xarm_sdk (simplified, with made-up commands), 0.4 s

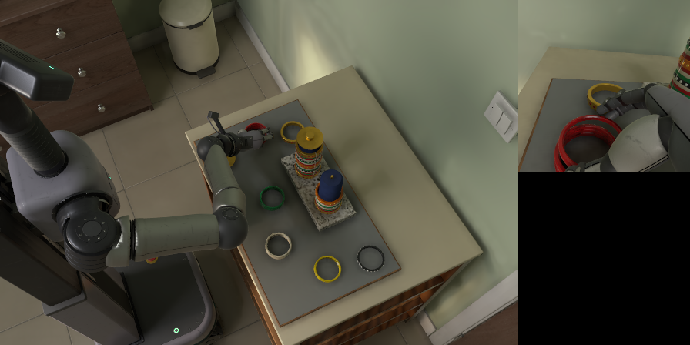R 526 136 852, 34 58 -74, 90 -43 7, 63, tips 13 2 105, 20 76 106, 6 78 105, -8 34 51. Base. Camera 272 -633 2117, 15 45 -88, 92 -39 -5
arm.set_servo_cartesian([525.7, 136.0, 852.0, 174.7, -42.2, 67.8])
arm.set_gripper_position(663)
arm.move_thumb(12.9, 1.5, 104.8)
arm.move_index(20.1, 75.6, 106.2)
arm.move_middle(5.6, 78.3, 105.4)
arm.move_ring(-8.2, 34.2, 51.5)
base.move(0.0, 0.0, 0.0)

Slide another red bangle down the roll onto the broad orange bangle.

arm.set_servo_cartesian([520.2, 63.0, 917.5, 174.8, -42.0, 61.7])
arm.set_gripper_position(504)
arm.move_thumb(12.7, 6.9, 105.2)
arm.move_index(20.1, 75.5, 106.2)
arm.move_middle(5.6, 73.6, 105.1)
arm.move_ring(-8.2, 35.1, 49.9)
base.move(0.0, -0.1, 0.0)
